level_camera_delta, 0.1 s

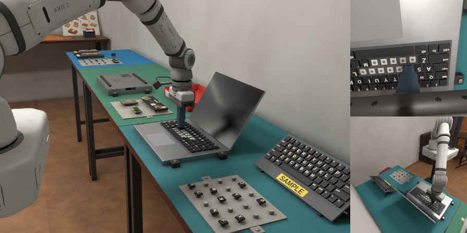R 24 416 1152, 0 100 -1, -37 1 93, 0. Base. Camera 1256, 0 32 95, 100 -1 0

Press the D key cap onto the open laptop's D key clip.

R500500500500500500503 B500500500
